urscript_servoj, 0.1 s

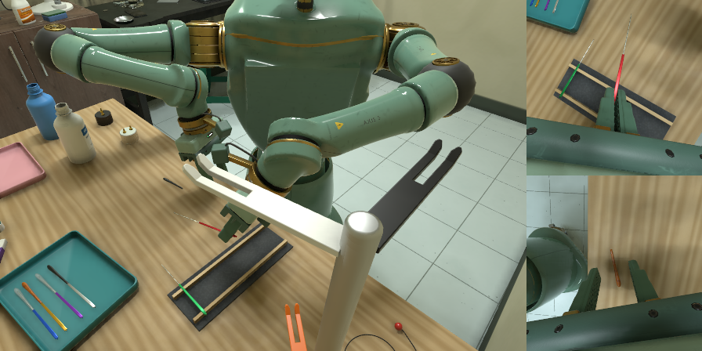R joints 129 63 -108 142 -114 81 -8, 420 -188 44, 12 23 -97, 90 -44 1, 41. L joints 120 1 -101 68 133 -66 142, 608 -136 78, 3 -50 -86, -89 38 -26, 3. Torso joints 124. Camera 984 -58 534, -76 -3 -65, -4 100 0
servoj([2.2454, 1.1029, -1.8881, 2.4866, -1.9893, 1.4091, -0.1413]) # right
rq_move(160) # right
servoj([2.0885, 0.0148, -1.7565, 1.1789, 2.3218, -1.1446, 2.4712]) # left
rq_move(247) # left
set_torso([0.124])

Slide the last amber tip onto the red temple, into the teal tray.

servoj([2.2074, 1.1051, -1.9034, 2.4799, -2.0149, 1.3800, -0.1351]) # right
rq_move(221) # right
servoj([2.0875, 0.0137, -1.7558, 1.1765, 2.3230, -1.1456, 2.4702]) # left
rq_move(255) # left
